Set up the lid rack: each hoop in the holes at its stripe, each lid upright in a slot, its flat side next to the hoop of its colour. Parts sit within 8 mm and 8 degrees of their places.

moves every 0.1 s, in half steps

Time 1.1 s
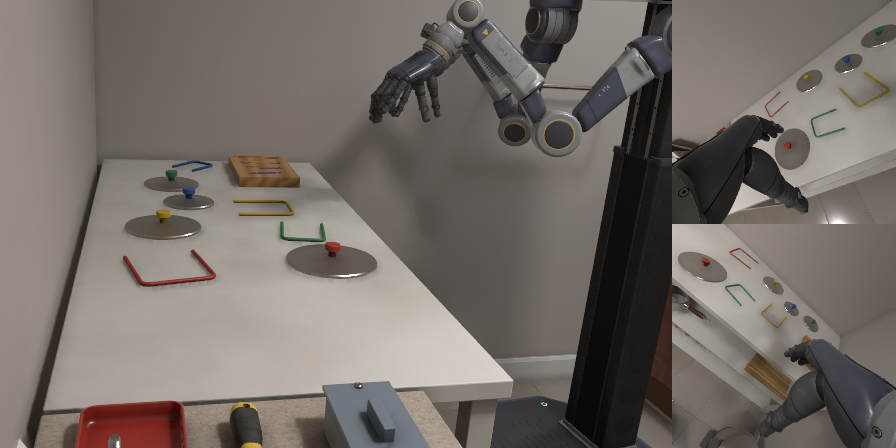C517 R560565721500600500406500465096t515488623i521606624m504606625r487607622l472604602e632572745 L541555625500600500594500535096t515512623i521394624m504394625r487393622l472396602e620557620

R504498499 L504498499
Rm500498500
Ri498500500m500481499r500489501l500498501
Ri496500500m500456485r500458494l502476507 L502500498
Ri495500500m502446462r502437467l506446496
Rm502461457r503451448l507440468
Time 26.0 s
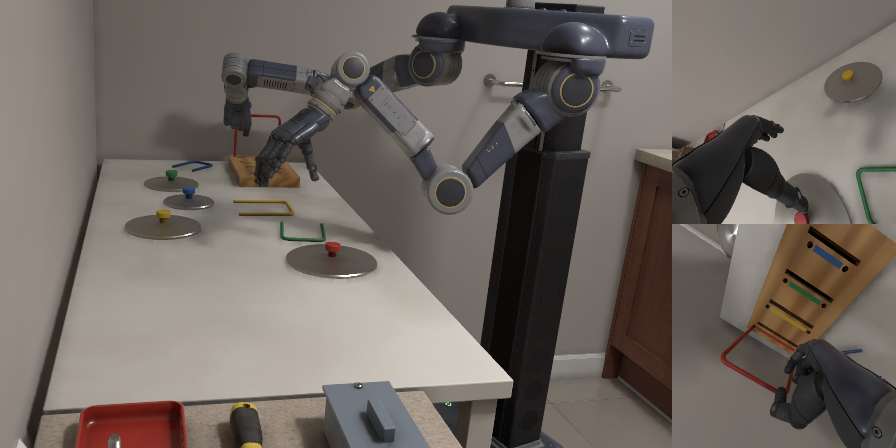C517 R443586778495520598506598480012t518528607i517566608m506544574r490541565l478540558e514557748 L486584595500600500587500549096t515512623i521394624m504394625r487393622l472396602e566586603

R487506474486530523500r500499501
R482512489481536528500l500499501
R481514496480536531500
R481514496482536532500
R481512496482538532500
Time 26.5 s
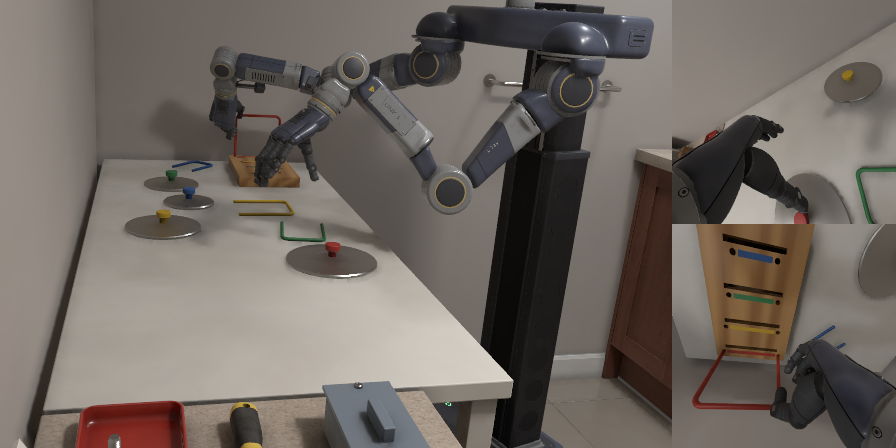C517 R438591775520539590471590468012t518528607i517566608m506544574r490540566l478539559e508555742 L486584596500600500587500549096t515512623i521394624m504394625r487393622l472396602e566586603

R481512498481538530500
R481512498481536530500
R483514497481536530500
R484512499482536532500
R484512499482536532500
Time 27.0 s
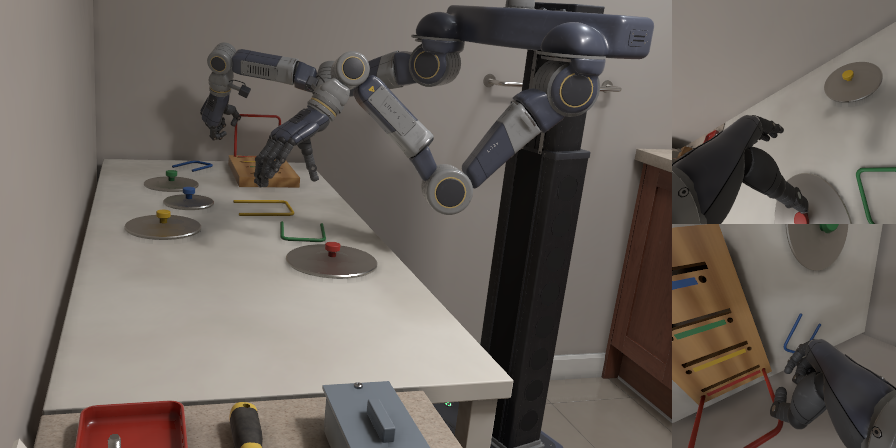C517 R432596774534561571435570470012t518528607i517566608m506544574r490540566l478539559e505552739 L486584596500600500587500549096t515512623i521394624m504394625r487393622l472396602e566586603

R485514499481538530500
R485514499481538530500
R485514499482536532500
R485514499482536532500
R485514499481536530500
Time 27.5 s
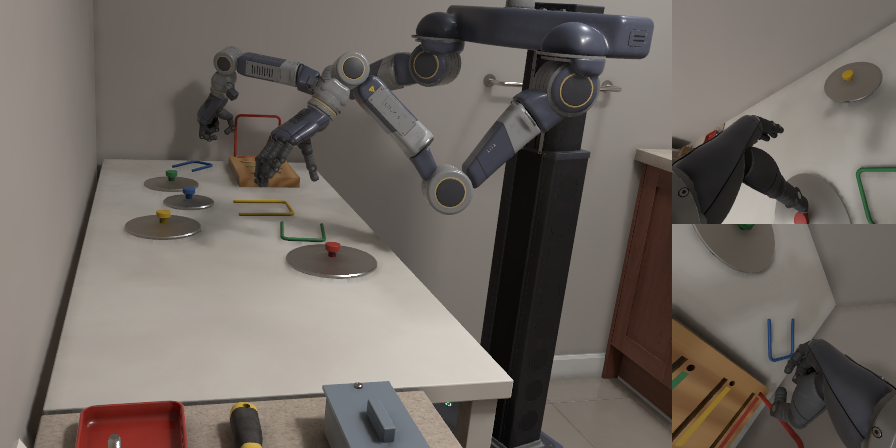C517 R427601773534583545411543488012t518528607i517566608m506544574r490540566l478539559e507555740 L486584596500600500587500549096t515512623i521394624m504394625r487393622l472396602e566586603

R488514500481538530500
R487514498481538530500
R487514498481538530500e520526508
R487514498482536532500e522530510
R489516498482536532500e522536506
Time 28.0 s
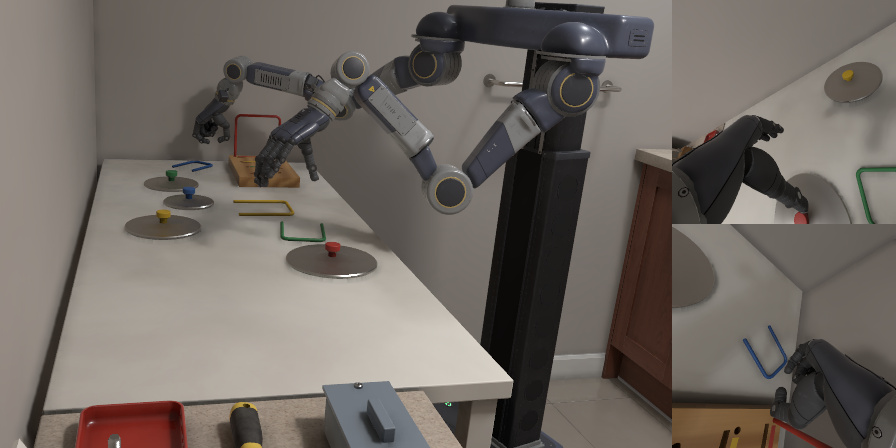C517 R422606771519596519403516517012t518528607i517566608m506544574r490540566l478539559e513562743 L486584596500600500587500549096t515512623i521394624m504394625r487393622l472396602e566586603

R489516498483536530500e520534500
R490514500485534525500
R491510498486526521500
R495508497489520518500
R498506498493516514500
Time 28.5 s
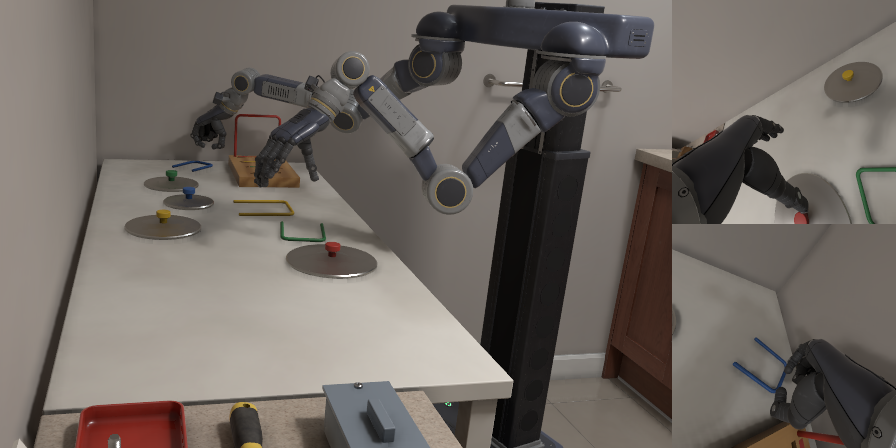C517 R419610771501600503409500541012t518528607i517566608m506544574r490540566l478539559e518571742 L486584596500600500587500549096t515512623i521394624m504394625r487393622l472396602e566586603

R500504500494512509500
R502500500
R504500499500502502500
hold
hold
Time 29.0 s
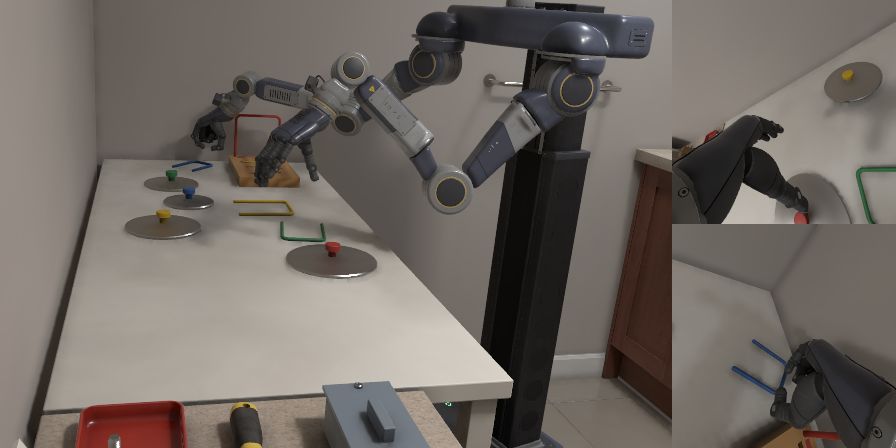C517 R418611771498600501411497545012t518528607i517566608m506544574r490540566l478539559e519573742 L486584596500600500587500549096t515512623i521394624m504394625r487393622l472396602e566586603

R502520498
R502544498
R504548497
R504538497
R504530499
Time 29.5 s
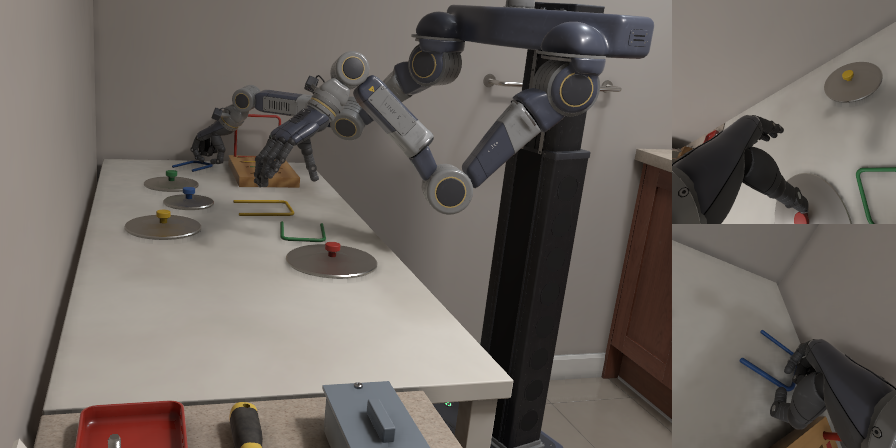C517 R418622770498600501411498545012t518528607i517566608m506544574r490540566l478539559e519575740 L486584596500600500587500549096t515512623i521394624m504394625r487393622l472396602e566586603

R504522499
R502516500
R502510498
R504504499
R504504499
hold
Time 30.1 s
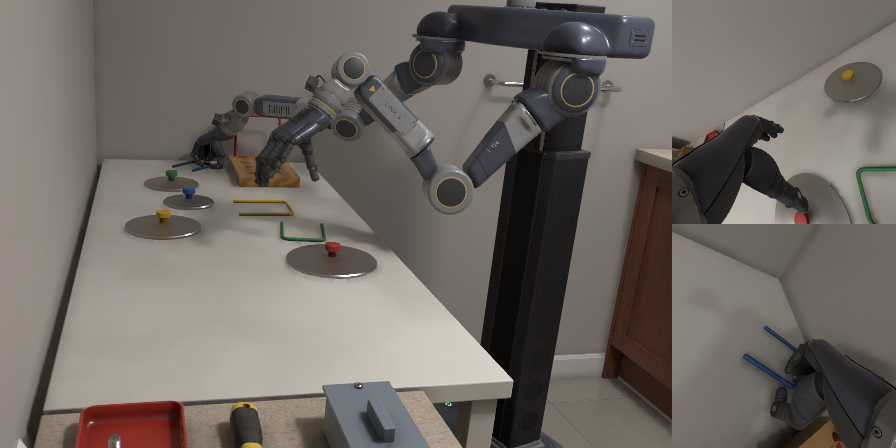C517 R418624770498600501411497545012t517528606i517566607m506544574r490540566l478539559e519575739 L486584595500600500587500549096t515512623i521394624m504394625r487393622l472396602e566586603

hold
Rt500505500i500495500
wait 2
R504504499i500496501
Ri500496501
Rt500502501i500496501
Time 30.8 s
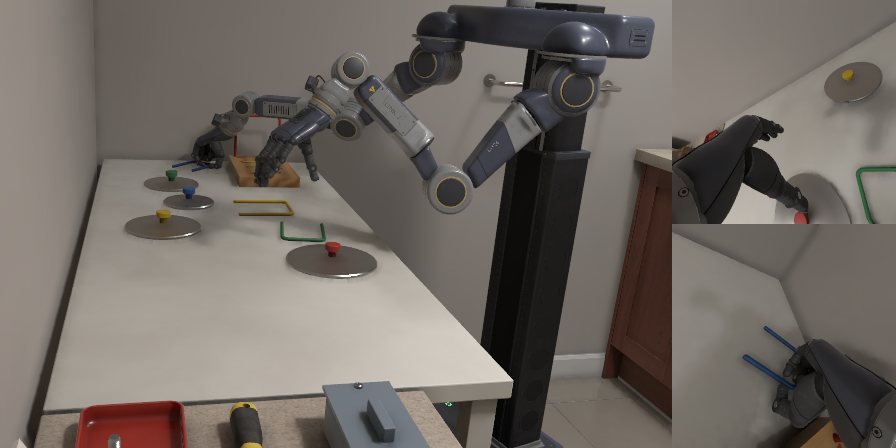C517 R418624770497600501411497545004t517533606i518560608m506544574r490540566l478539559e519575739 L486584596500600500587500549096t515512623i521394624m504394625r487393622l472396602e566586603

Rt500503500i500495500
Rt500503500i500495500
Rt500503500i500495500
Rt500503500i500496500
Rt501502498i501497498
Rt502509494i502491494m500500497r500500498l501501498
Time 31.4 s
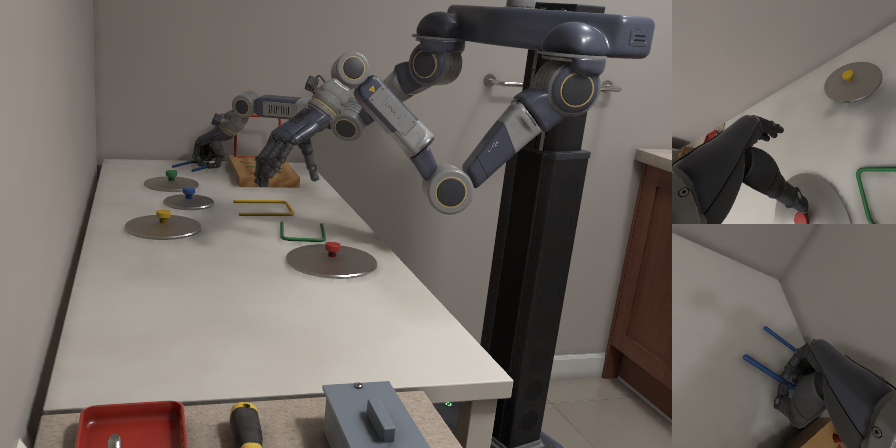C517 R418624770497600501411497545000t517536606i519554608m506544574r490540566l478539559e519575739 L486584596500600500587500549096t515512623i521394624m504394625r487393622l472396602e566586603

Rt502516490i503485490r500500497
Rt502517490i503484489m500500497r500500497l501501497
R506498499t502517490i503483489m500500497r500500497
R506492497m500500497r500500497l500500498
R504480499m500500497r500500497l500500498
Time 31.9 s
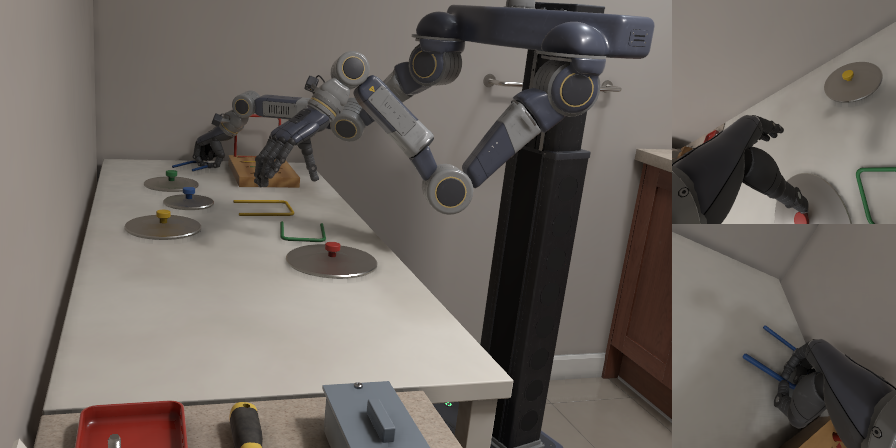C517 R418624770498600501411497545000t518538605i520553607m506544569r490540562l479540556e519576739 L486584596500600500587500549096t515512623i521394624m504394625r487393622l472396602e566586603

R504470499m500500497r500500497l500500498
R504458499
R502448500m500500497r500501497l500501498
R502446500
R504450499
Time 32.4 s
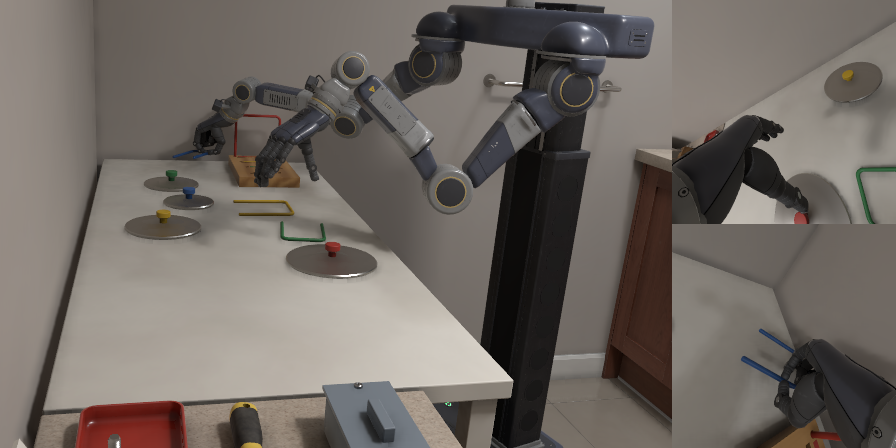C517 R418613770498600501411497545000t518538605i519553607m506544565r490541558l479541552e519574741 L486584596500600500587500549096t515512623i521394624m504394625r487393622l472396602e566586603

R504464499m500501498r499501499l500501499
R502482500
hold
Ri503483488r500502499l500500499
hold
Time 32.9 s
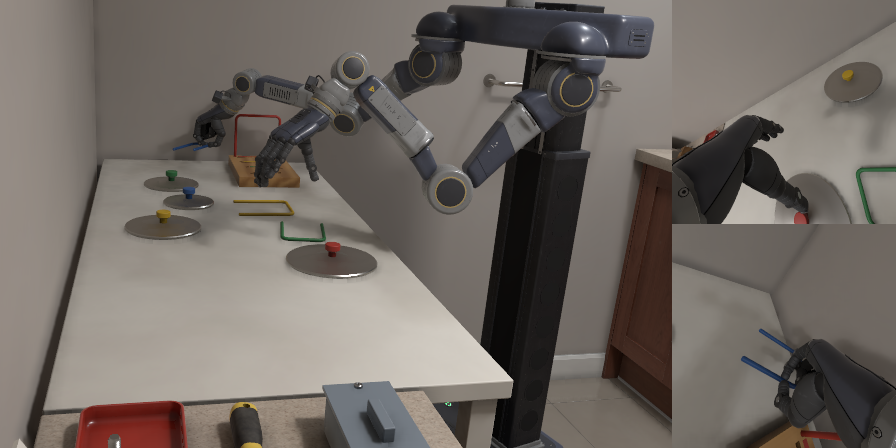C517 R418609770498600501411498545000t518538605i519553607m506545563r490542556l478542551e518572741 L486584596500600500587500549096t515512623i521394624m504394625r487393622l472396602e566586603

Le497498486
Le499494462
Le499488443
Le500484439
L504498499e500480439
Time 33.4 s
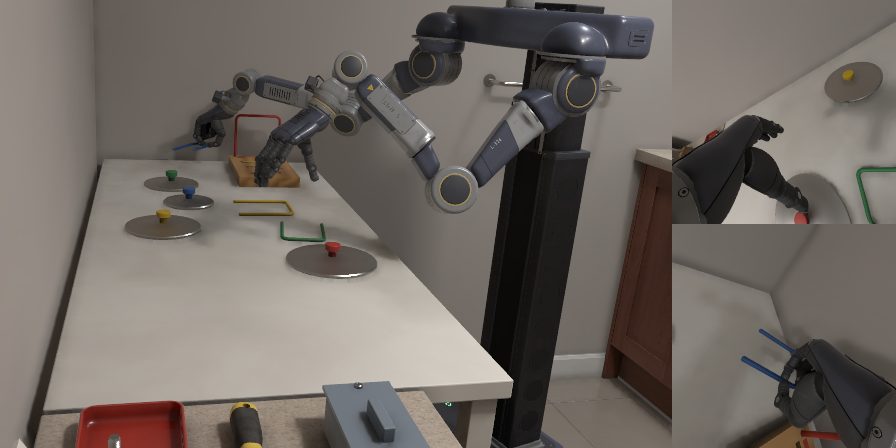C517 R418609770498600501411498545000t518538605i519553607m506545563r490543556l478542551e518573741 L486584596500600500587500549096t515512623i521394624m504394625r487393622l472396602e566584592

Le501476441
Le501472441
Le501466441
Le501462443
Le501456443
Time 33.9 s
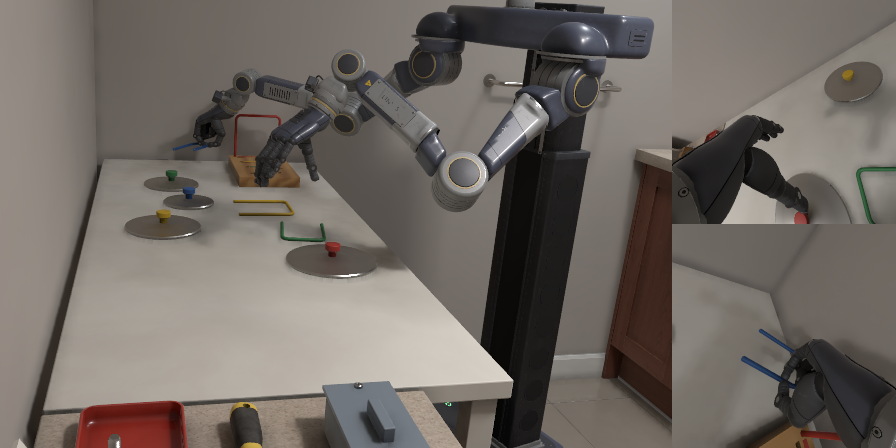C517 R418609770498600501411498545000t518538605i519553607m506545563r490543556l478542551e518573741 L486584596500600500587500549096t515512623i521394624m504394625r487393622l472396602e567576576

Le501452445
Le500446449
Le501442453
Le500438457
Le500432459
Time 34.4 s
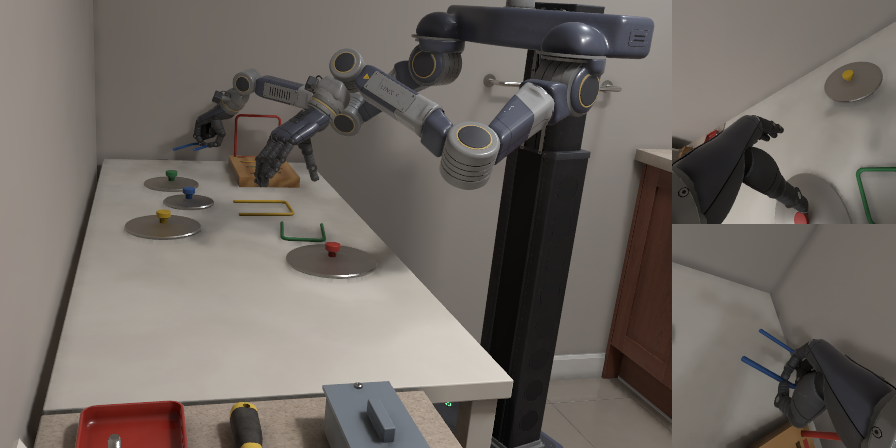C517 R418609770498600501411498545000t518538605i519553607m506545563r490543556l478542551e518573741 L486584596500600500587500549096t515512623i521394624m504394625r487393622l472396602e567561562

Re499494504 Le499426465
Le499434476
Rt503517491i504483487
hold
hold
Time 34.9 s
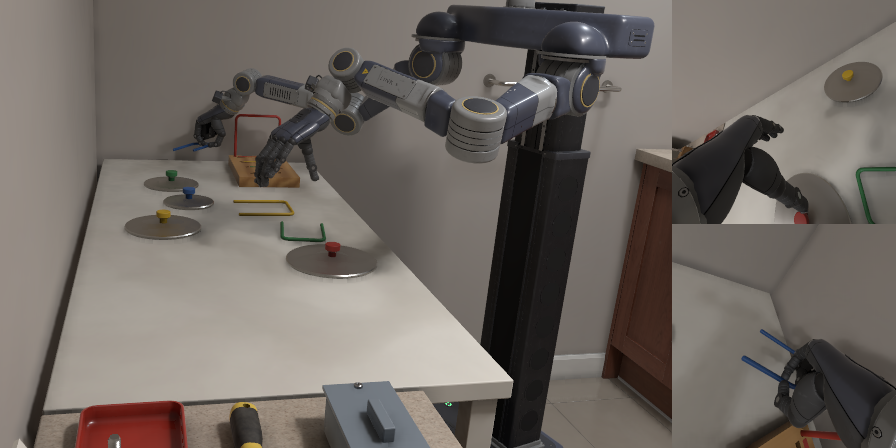C517 R418609770498600501411498545000t518538605i519553608m506545563r490543556l478542551e519572742 L486584596500600500587500549096t515512623i521394624m504394625r487393622l472396602e567548556

L522492488500504500500
L542482475500508500500e533496469
L561474466500510500500e549494458
L573468457500512500500e564500453
L584464453500516500500e578500450
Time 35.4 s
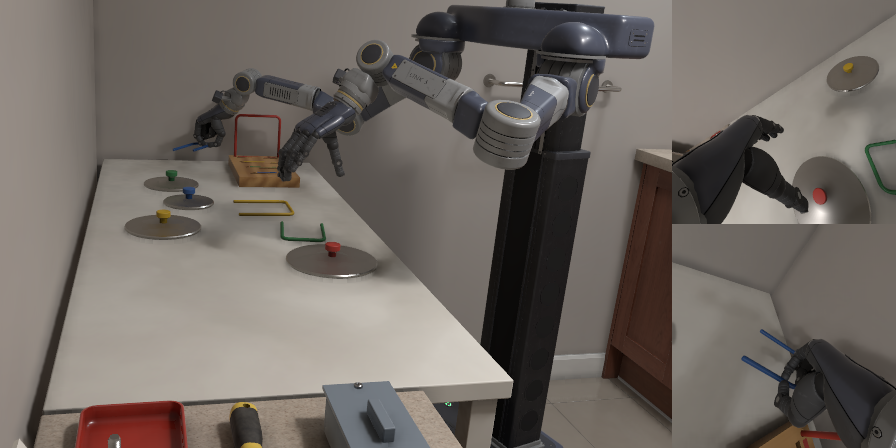C517 R418609770498600501411498545000t518538605i519553608m506545563r490543556l478542551e519572742 L500578587500600500591500542096t515512623i521394624m504394625r487393622l472396602e578548547

L588464452500516500500e586500452
L590462452500516500500e592500460
L590462452500518498500e593500467
L588464452500516498500e593504476
L583466453502514498500e592506482
